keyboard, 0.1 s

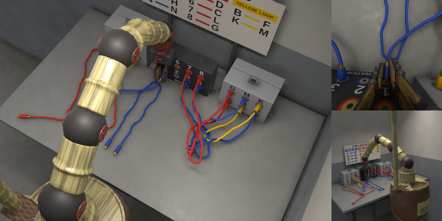R 13 1402 965, -1 100 -3, -92 0 39, 15. Base. Camera 1450, 2 87 50, 100 -2 0

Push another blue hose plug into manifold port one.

> d1 r2 w1 x9
